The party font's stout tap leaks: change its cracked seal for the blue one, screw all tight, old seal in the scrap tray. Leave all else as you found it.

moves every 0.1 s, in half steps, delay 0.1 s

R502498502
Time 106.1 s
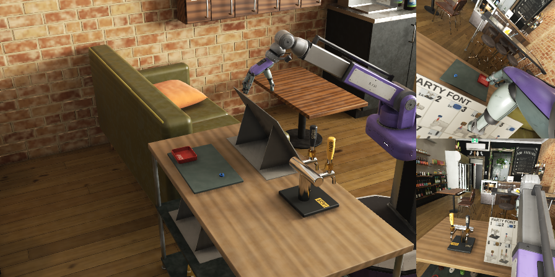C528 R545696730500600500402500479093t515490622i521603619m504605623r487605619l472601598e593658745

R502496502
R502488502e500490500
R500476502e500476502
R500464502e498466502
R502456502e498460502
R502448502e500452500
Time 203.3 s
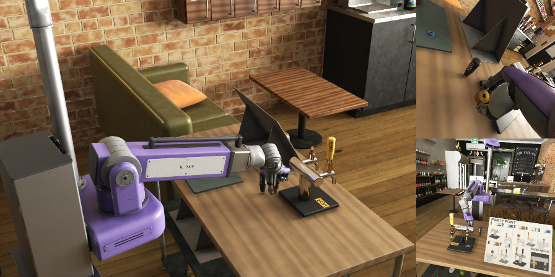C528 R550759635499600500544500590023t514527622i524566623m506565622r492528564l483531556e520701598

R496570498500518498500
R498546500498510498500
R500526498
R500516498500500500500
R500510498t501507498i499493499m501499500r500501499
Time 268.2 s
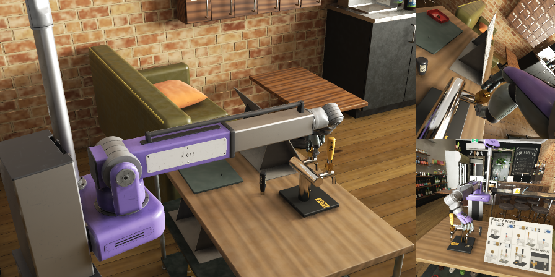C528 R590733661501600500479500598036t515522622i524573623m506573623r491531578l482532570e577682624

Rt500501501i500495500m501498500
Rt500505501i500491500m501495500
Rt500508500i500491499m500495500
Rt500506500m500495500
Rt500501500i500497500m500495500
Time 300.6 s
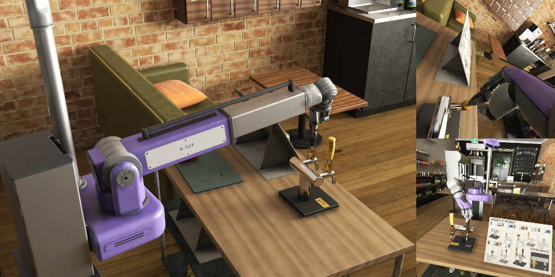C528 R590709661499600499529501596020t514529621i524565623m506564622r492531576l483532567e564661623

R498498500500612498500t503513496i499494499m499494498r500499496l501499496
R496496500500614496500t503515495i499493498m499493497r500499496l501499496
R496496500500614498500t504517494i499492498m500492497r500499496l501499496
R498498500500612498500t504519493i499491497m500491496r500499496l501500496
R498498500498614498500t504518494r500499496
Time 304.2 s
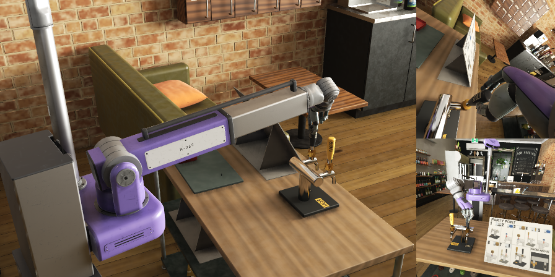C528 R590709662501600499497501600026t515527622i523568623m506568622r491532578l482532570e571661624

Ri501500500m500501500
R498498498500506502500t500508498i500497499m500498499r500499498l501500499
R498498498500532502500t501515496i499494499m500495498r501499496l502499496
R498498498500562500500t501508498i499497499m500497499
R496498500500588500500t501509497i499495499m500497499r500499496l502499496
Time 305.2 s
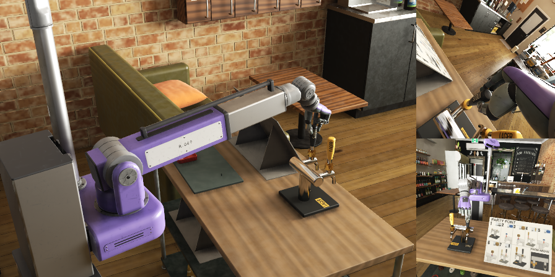C528 R590709661499600500578501562020t514530621i524564623m506564622r492529571l484530562e550662628

R498498500498614498500r500499496
R500498500498614498500t505520493i498489498m500491497r500499496l500501498
R500498500498614498500r500500496
R500498500498614500500
R500498500498614500500
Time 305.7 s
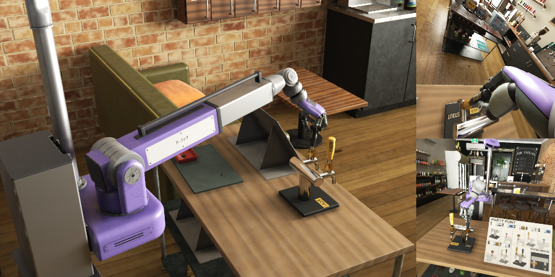C528 R590709661500600501589501455019t514530622i524564623m506563622r492528566l483531557e545662656

R500498500496612500500
R500498500496600502500t505521492r500500497
R500498500498582502500
R500498498500548502500
R500498498500520502500
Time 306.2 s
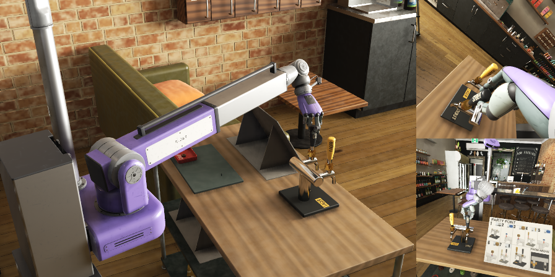C528 R590709661501600500524500403019t514530622i524564623m506564622r492528564l483531557e561661671

hold
hold
Rt505516495i499492498m499493497r500500499
R500498500500494500500t502505498i499497499m500498499l501500500
R500498498500468500500t500499500i499500500m500501500r499500500l500500499
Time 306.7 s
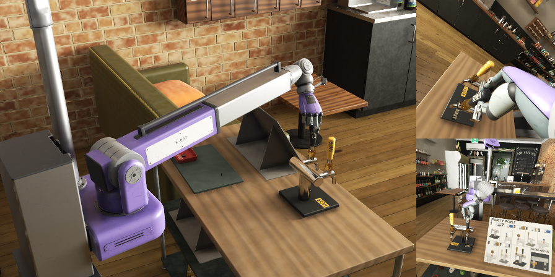C528 R590709661500600500520500402019t514530622i524564623m506564622r492528564l483531557e561661671

R500498498500436500500i499500500r499500500l500500501
R500498498500410500500t500499500m500501500r500500499l500500501
R500498498500396500500t500499500i500501500r501500500
R498496498502388498500t500497500i501503500m500502500
R498496496502386498500t500495500i501507500m501506500r500500503l500500502
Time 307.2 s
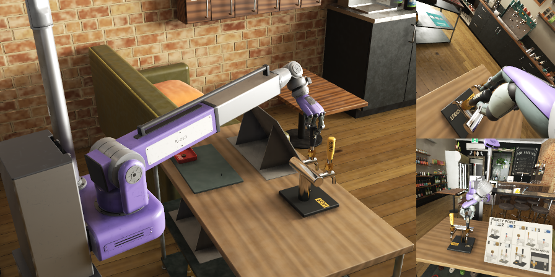C528 R590709662499600499579500438024t514527622i523566623m506566623r493528564l483531557e546662657

R498496496502386498500i500505500r499499505l500500508
R498496496502388500500t501499500m500503500r499502508l500500506
R498496496504388500500r499501506l500501509
R500496496504388500500l500501505
R500496496504388498500r500501503l499501504
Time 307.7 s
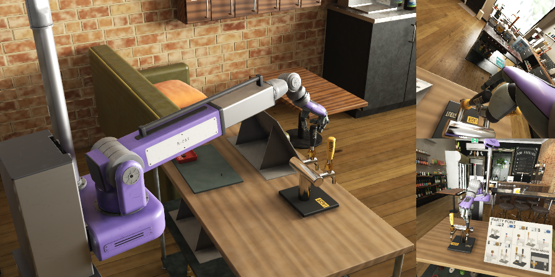C528 R590709662499600499593502536033t515524622i524571623m506572623r492529573l483531565e546662633

R500496496504386500500r500501503l500501502
R500498496504386502500l500501502
R502496496504388502500t500501500i500496500m500498500r500501502l500501503
R502496496504398502500t500505500i500493500m500495500
R500496498502416502500i500493500m500495500l500500502
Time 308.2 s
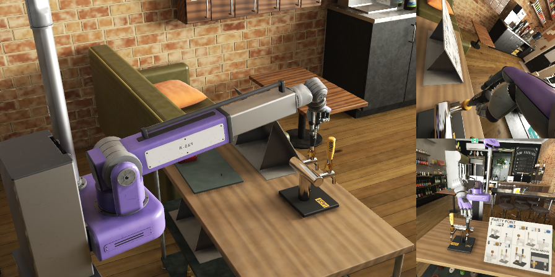C528 R590709662501600499519501598030t515525622i524569623m506570623r492531577l482532569e568662623

R498496498502450502500t500504500m500495500
Rt500499500i500497500m500499500
Rt501508498i499494499m500497499r500500498l501500499
R500498498500506500500t501515495i499491498m500495497r500499496l501499496
R500498498500532500500t501509497i499495499m500497499l502499496
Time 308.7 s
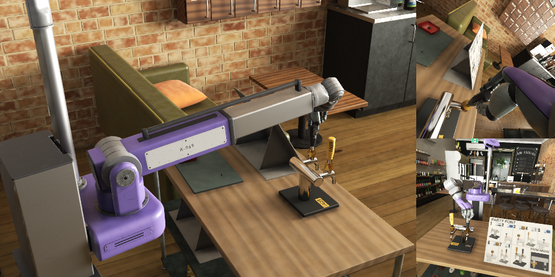C528 R590709662500600500490500599021t515528622i524564623m506565622r492531577l482532569e573662624

R500498498500562500500t501509497i499494499r500499496l502499496
R498498498500588500500t501511497i499493498m500497499r500499496l502500496
R498498498500604500500t502513496i499491498m500496498r500499496l501499496
R498498498500612500500t503515495m500495498r500499496l501499496
R498498498500612498500t504517495i498490498m499494498r500499496l500499496
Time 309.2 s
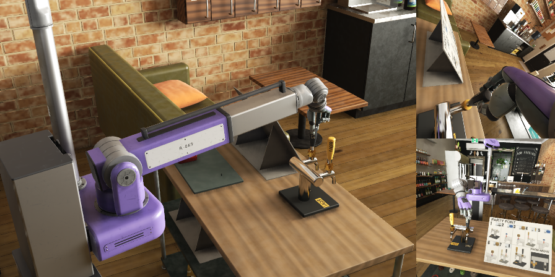C528 R590709661499600500556501583020t514529621i524563623m506564622r492529572l484531562e554662626

R498498500498612498500t504519493i497489497m499493497r500499496
R498498500498614498500r500499496
R500498500498614498500i498488497r500500496l500501498
R500498498498614498500m500493498
R500498498498614498500
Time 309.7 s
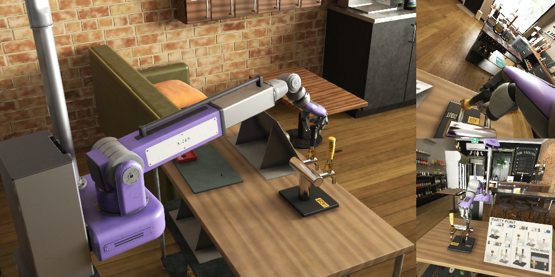C528 R590709661499600501600501495019t514530621i524563623m506564621r492528566l483530558e542662646

R500498498496614500500r500500497
R500498500496614502500
R500498500498614502500
R500498498498600500500
R500498498498582502500
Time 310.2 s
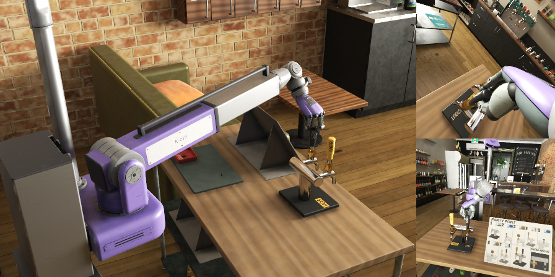C528 R590709661501600501548501412019t513530621i524563623m506564622r492528564l483531557e556662668

R500498498498548502500
R500498498498518502500t506518493
hold
hold
Rt504514496i498491498m500494498
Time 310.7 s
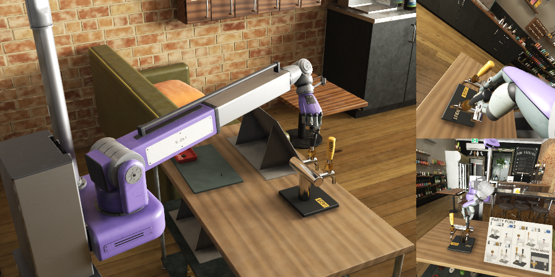C528 R590709662501600500520500402019t514530621i524564623m506564622r492528564l483531557e561662672

R500498498500494502500t501505499i499497499m500498499r500500499
R500498498500468502500t499500500i500501500m500501500r500499500
R500498498500436502500t500499500r499500500
R500498496500410500500m500501500r500500499
R498498496502396500500t500499500i500501500r500501500
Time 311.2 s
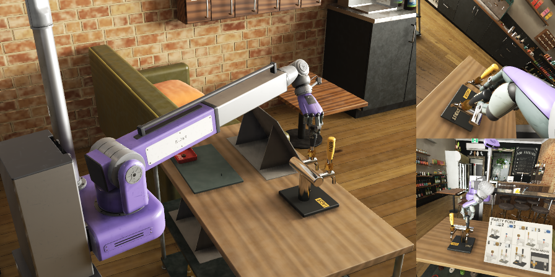C528 R590709662500600500549500413023t514528622i524565623m506566622r492528565l483531557e552662666

R496498496502388500500t500498500i500503500m500503500
R498496496500388500500t499496499i500504500m500504500
R498496496500386498500t500497500i500504500r500500502l500500502
R498498496502386498500i500504500r499501505
R498498496504386500500t501500501m501501500r499501506l500500508
